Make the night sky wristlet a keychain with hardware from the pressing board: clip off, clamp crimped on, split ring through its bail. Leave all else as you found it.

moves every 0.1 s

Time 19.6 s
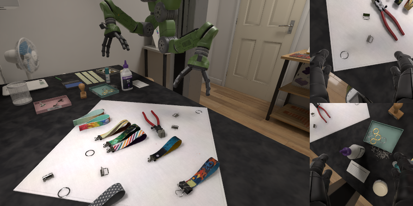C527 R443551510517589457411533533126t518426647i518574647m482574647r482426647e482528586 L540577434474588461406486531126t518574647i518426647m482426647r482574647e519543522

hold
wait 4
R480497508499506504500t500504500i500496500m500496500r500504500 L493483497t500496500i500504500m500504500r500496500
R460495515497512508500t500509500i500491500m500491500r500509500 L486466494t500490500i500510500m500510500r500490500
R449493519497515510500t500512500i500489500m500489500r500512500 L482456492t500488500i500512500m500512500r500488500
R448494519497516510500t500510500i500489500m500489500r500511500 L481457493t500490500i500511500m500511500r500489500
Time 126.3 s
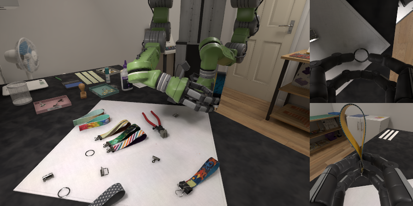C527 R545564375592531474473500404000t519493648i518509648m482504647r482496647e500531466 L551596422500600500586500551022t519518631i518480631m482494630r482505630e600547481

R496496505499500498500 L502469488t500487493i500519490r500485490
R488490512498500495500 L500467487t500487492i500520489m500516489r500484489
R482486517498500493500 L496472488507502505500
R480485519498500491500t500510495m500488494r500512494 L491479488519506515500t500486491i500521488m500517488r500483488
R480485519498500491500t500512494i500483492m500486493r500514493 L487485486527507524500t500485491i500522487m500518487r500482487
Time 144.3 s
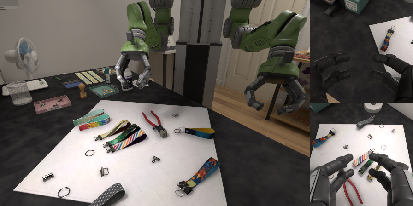C527 R481552387494579439401500510031t518477646i518523647m482523646r482477647e503536493 L576560353473579445410500544036t518526630i518474631m482474630r482526630e601527463

hold
R501499501500500500500
R501499501
hold
hold
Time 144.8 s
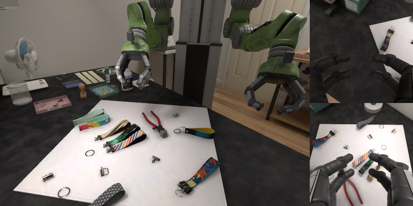C527 R481552387494579439401500510031t518477646i518523647m482523646r482477647e503536493 L576560353473579445410500544036t518526630i518474631m482474630r482526630e601527463

hold
hold
hold
hold
hold
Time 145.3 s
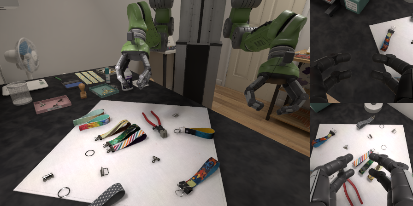C527 R481552387494579439401500510031t518477646i518523647m482523646r482477647e503536493 L576560353473579445410500544036t518526630i518474631m482474630r482526630e601527463

hold
hold
hold
hold
hold
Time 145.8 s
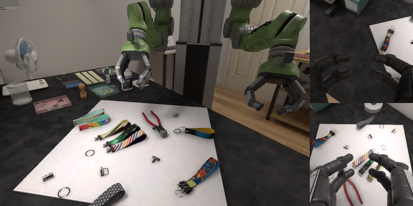C527 R481552387494579439401500510031t518477646i518523647m482523646r482477647e503536493 L576560353473579445410500544036t518526630i518474631m482474630r482526630e601527463

done
